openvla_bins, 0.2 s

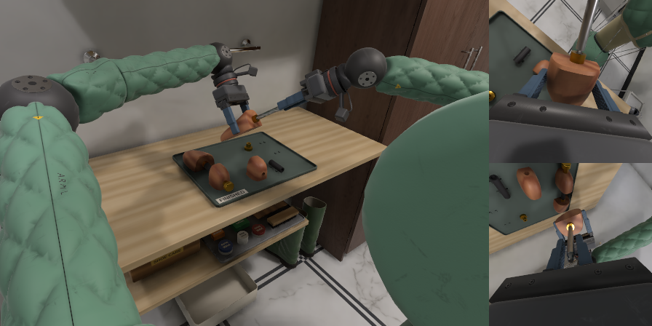R 106 -151 783, -79 29 54, -53 9 -84, 22. L -3 -102 858, 36 93 4, -49 23 -84, 83. Base. Camera 546, 4 -85 -52

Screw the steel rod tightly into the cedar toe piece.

128 128 127 178 109 95 1 128 128 128 128 128 128 170 128 128 128
